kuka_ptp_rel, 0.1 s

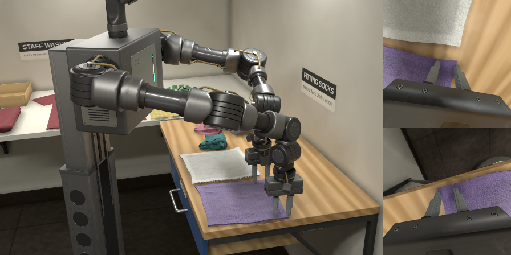R joints 82 -2 -117 52 -64 9 35, 599 -73 816, -1 0 -100, -92 -40 1, 31. L joints 80 16 -109 88 -68 -9 96, 505 131 816, 0 0 -100, 91 41 0, 33. Torso joints 783. Base. Camera 677 -1340 1608, -26 89 -37, 96 27 -3

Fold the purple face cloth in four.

R: PTP_REL {A1 -0.24, A2 -0.38, A3 -0.25, A4 -0.91, A5 0.12, A6 0.35, A7 -0.38}
L: PTP_REL {A1 -0.09, A2 -0.18, A3 -0.07, A4 -0.58, A5 0.05, A6 0.24, A7 -0.36}
L: GRIP(30.4)
